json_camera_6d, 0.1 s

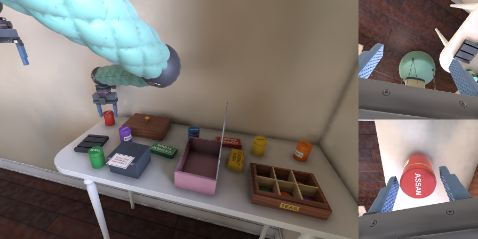R -380 -26 976, -2 88 48, 100 2 0, 68. L -688 -235 741, -1 88 47, 100 1 2, 110. Base. Camera 505, 1 -88 -47
{"right": {"position": [-0.380, -0.026, 0.976], "rotation": [0.008, -0.476, 0.879, 1.000, 0.019, 0.001], "gripper": 0.068}, "left": {"position": [-0.688, -0.235, 0.741], "rotation": [-0.015, -0.473, 0.881, 1.000, 0.006, 0.020], "gripper": 0.110}, "base": [0.000, 0.000, 0.000]}

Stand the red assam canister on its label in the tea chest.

{"right": {"position": [-0.380, -0.026, 0.976], "rotation": [0.008, -0.477, 0.879, 1.000, 0.011, -0.003], "gripper": 0.042}, "left": {"position": [-0.688, -0.235, 0.741], "rotation": [-0.015, -0.473, 0.881, 1.000, 0.007, 0.020], "gripper": 0.110}, "base": [0.000, 0.000, 0.000]}
